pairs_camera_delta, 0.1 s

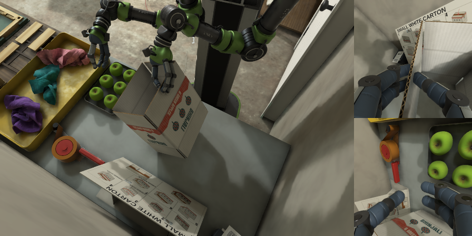R -330 -224 1035, -14 92 38, 33 -31 89, 24, tips 0 -21 145, 12 20 147, -12 20 147. L -47 -102 853, 9 100 -3, -76 9 64, 0, tips 0 7 145, 12 -9 147, -12 -8 146. Base. Camera 1062, -1 -44 -90

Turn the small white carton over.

R: position x=-1 y=+0 z=+0 grip=+1 thumb thumb_x=+0 thumb_y=+0 thumb_z=+0 index index_x=+0 index_y=+0 index_z=+0 middle middle_x=+0 middle_y=+0 middle_z=+0 | L: position x=+27 y=+18 z=-4 rotation rx=+3.9 ry=-4.4 rz=+3.7 grip=+1 thumb thumb_x=+0 thumb_y=-10 thumb_z=-4 index index_x=+0 index_y=+12 index_z=-5 middle middle_x=+0 middle_y=+11 middle_z=-5 | base forward=+0 left=+0 turn_left=+0.0
